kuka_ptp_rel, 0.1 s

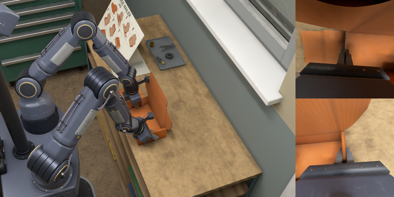R joints -36 57 -20 114 39 -26 -20, 524 -56 854, 65 1 -76, 2 -100 0, 9. L joints -16 50 -15 102 -26 23 30, 506 152 838, 18 1 -98, 1 -100 0, 2. Torso joints 541. Base. Camera 123 -951 2210, 25 62 -75, 94 -34 3

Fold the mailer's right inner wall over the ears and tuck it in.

R: PTP_REL {A1 0.32, A2 0.50, A3 0.20, A4 -0.33, A5 -0.26, A6 -0.22, A7 0.22}
R: GRIP(8.8)
L: GRIP(0.0)
